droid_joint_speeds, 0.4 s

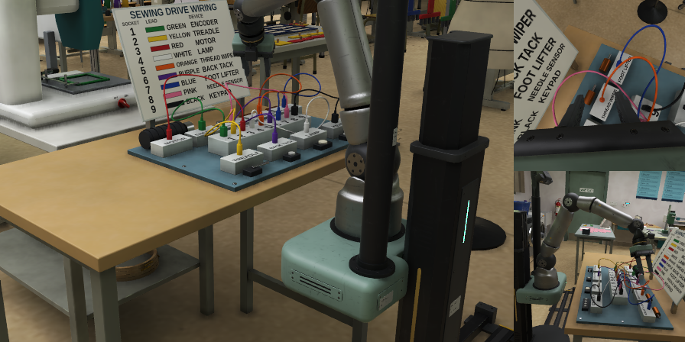R joints 8 17 -9 92 -25 50 57, 580 -232 172, 26 -46 -85, -87 -50 1, 50. Torso joints 343. Base. Camera -645 1133 539, 63 -70 -34, -74 -67 1

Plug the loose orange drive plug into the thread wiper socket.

[0.30, -0.23, 0.21, -0.18, 0.55, 0.33, -1.12, 0.54, 0.000, 0.000, 0.000, 0.000]
